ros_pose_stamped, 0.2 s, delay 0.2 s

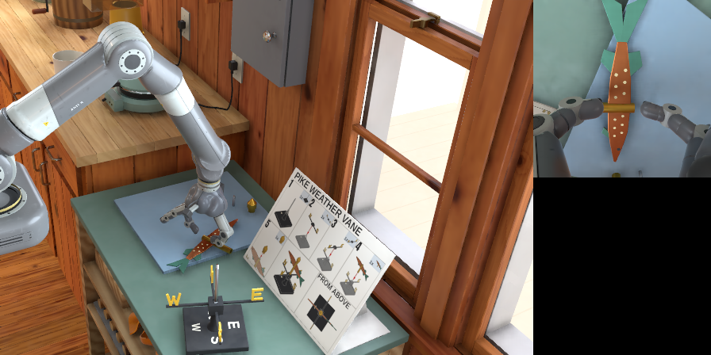R 591 -13 799, -2 5 -100, -42 91 5, 46, tips 0 -36 158, 30 125 157, 0 33 160, -30 125 157. Base. Camera -104 -1378 1979, 46 71 -54, 86 -51 7
pose: {position: {x: 0.5913, y: -0.0128, z: 0.7989}, orientation: {x: 0.216, y: -0.976, z: -0.027, w: 0.006}}
gripper: {position: 0.0458}
thumb: {thumb_x: 0.0000, thumb_y: -0.0356, thumb_z: 0.1578}
index: {index_x: 0.0303, index_y: 0.1245, index_z: 0.1567}
middle: {middle_x: 0.0000, middle_y: 0.0335, middle_z: 0.1598}
ring: {ring_x: -0.0303, ring_y: 0.1250, ring_z: 0.1567}
base: {forward: 0.0000, left: 0.0000, turn_left: 0.000}

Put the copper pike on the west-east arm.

pose: {position: {x: 0.5912, y: -0.0134, z: 0.7699}, orientation: {x: 0.215, y: -0.976, z: -0.027, w: 0.007}}
gripper: {position: 0.0463}
thumb: {thumb_x: 0.0000, thumb_y: -0.0356, thumb_z: 0.1576}
index: {index_x: 0.0303, index_y: 0.1255, index_z: 0.1570}
middle: {middle_x: 0.0000, middle_y: 0.0338, middle_z: 0.1599}
ring: {ring_x: -0.0303, ring_y: 0.1247, ring_z: 0.1560}
base: {forward: 0.0002, left: 0.0000, turn_left: 0.000}
